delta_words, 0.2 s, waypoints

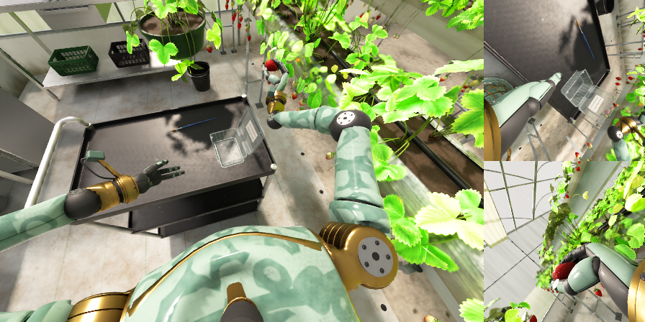R 92 316 546, -55 -22 81, 84 -10 54, 23, tips 12 21 105, 18 56 105, 4 57 105. L -169 384 206, 87 -4 49, 14 -94 -32, 25, tips 47 -87 62, 22 -121 81, 4 -129 86. Camera 1432, 0 87 49, 100 0 0

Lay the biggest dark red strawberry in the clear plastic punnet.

R left 21 down 2 near 9 tipnear 8 tipright 4 close 14t501514496i500491497m499496498 L open 1t500500500i500499499m500499499
